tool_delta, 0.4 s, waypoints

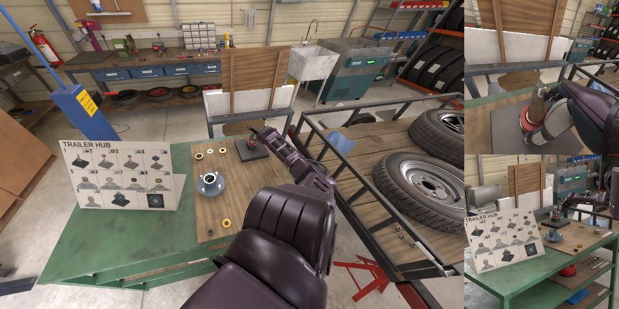R 114 557 630, -43 86 28, 55 0 83, 44, tips 13 1 105, 12 78 105, 5 37 61, -8 34 53, -18 33 48. Base. Head -57 47. Camera 1514, 0 73 68, 100 0 0

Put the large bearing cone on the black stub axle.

R517492429502500497501t500499500i501501500m500500501r500500503l501500502 B500500500
